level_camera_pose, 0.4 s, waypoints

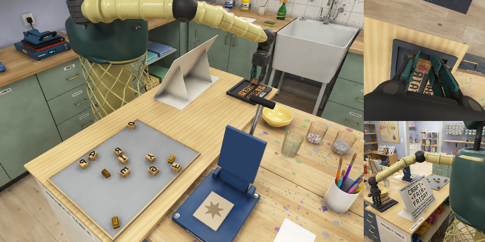R 431 708 1300, -1 100 -1, 76 0 -65, 33. Base. Camera 770, 0 62 79, 100 0 0
R608677575499600499576500435033 B500500500

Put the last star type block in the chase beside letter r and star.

R605680574509599492576488437024
